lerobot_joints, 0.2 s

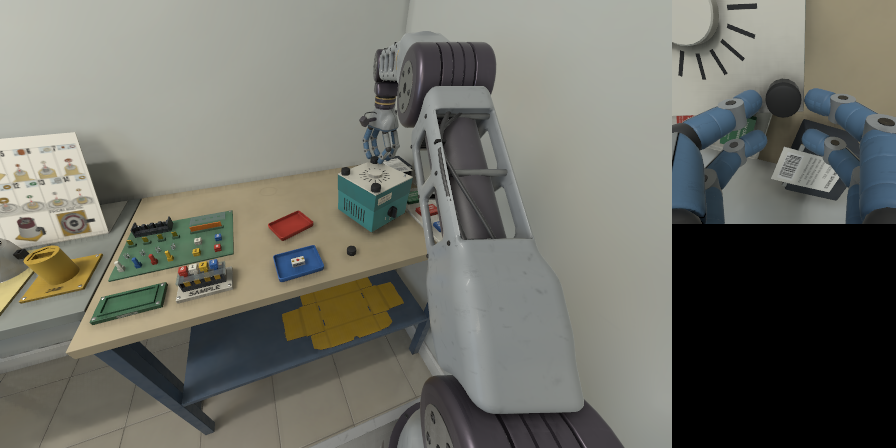R joints 18 51 47 0 82 -37, 1006 -227 170, 0 0 -100, 94 33 0, 32, tips 19 -24 146, 18 24 146, -18 23 146, -18 -23 146. Torso joints 319. Base. Head -19 39. Camera 321 162 503, 74 -26 -63, -33 -94 0
{"j1.pos": 18.1, "j2.pos": 51.2, "j3.pos": 46.9, "j4.pos": 0.1, "j5.pos": 82.1, "j6.pos": -37.4, "grip.pos": 25, "thumb_x.pos": 18.6, "thumb_y.pos": -24.0, "thumb_z.pos": 146.4, "index_x.pos": 18.4, "index_y.pos": 24.0, "index_z.pos": 146.4, "middle_x.pos": -18.4, "middle_y.pos": 22.9, "middle_z.pos": 146.2, "ring_x.pos": -18.4, "ring_y.pos": -23.0, "ring_z.pos": 146.1, "t1.pos": 319.1, "forward.pos": 0.0, "left.pos": 0.0, "turn_left.pos": 0.0, "pan.pos": -19.1, "tilt.pos": 38.8}

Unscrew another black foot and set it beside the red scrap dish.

{"j1.pos": 18.3, "j2.pos": 49.1, "j3.pos": 50.9, "j4.pos": 0.2, "j5.pos": 80.1, "j6.pos": -7.9, "grip.pos": 25, "thumb_x.pos": 18.6, "thumb_y.pos": -24.4, "thumb_z.pos": 146.4, "index_x.pos": 18.4, "index_y.pos": 24.4, "index_z.pos": 146.4, "middle_x.pos": -18.4, "middle_y.pos": 23.4, "middle_z.pos": 146.3, "ring_x.pos": -18.4, "ring_y.pos": -23.3, "ring_z.pos": 146.3, "t1.pos": 319.1, "forward.pos": 0.0, "left.pos": 0.0, "turn_left.pos": 0.0, "pan.pos": -19.2, "tilt.pos": 38.8}
